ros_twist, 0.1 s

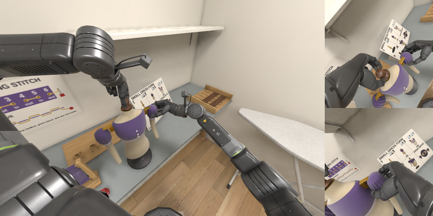R 432 265 320, -56 76 -34, 81 59 -2, 49, tips 15 14 124, 21 78 126, 4 77 125, -13 72 121, -28 74 109. L 320 317 442, 0 1 -100, -77 -63 -1, 33, tips 15 -23 124, 24 -71 126, 6 -71 125, -10 -40 66, -21 -39 60. Base. Camera 69 39 690, 70 33 -63, 42 -91 0

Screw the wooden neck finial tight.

right_twist: {linear: {x: 0.000, y: 0.000, z: 0.000}, angular: {x: 0.00, y: 0.00, z: 0.00}}
right_gripper: {position: 0.034}
right_thumb: {thumb_x: 0.000, thumb_y: 0.000, thumb_z: 0.000}
right_index: {index_x: 0.000, index_y: 0.000, index_z: 0.000}
right_middle: {middle_x: 0.000, middle_y: 0.000, middle_z: 0.000}
right_ring: {ring_x: 0.000, ring_y: 0.000, ring_z: 0.000}
right_little: {little_x: 0.000, little_y: 0.000, little_z: 0.000}
left_twist: {linear: {x: 0.000, y: 0.000, z: 0.000}, angular: {x: 0.00, y: 0.00, z: 0.00}}
left_gripper: {position: 0.029}
left_thumb: {thumb_x: 0.001, thumb_y: -0.029, thumb_z: 0.000}
left_index: {index_x: -0.010, index_y: 0.051, index_z: 0.000}
left_middle: {middle_x: 0.000, middle_y: 0.031, middle_z: 0.000}
left_ring: {ring_x: 0.000, ring_y: 0.000, ring_z: 0.000}
left_little: {little_x: 0.000, little_y: 0.000, little_z: 0.000}
cmd_vel: {linear: {x: 0.000, y: 0.000}, angular: {z: 0.00}}
